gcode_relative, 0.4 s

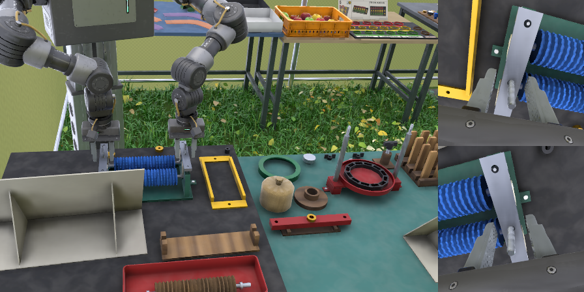R 459 -124 124, -1 0 -100, -31 -95 0, 40. L 539 124 125, 0 0 -100, -30 -95 0, 40. Base. Camera 1658 -414 957, -72 43 -54, 47 88 7

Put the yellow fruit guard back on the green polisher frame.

T1 G91 G1 X-1.2 Y-1.0 Z26.4
T2 G91 G1 X0.7 Y2.8 Z35.1
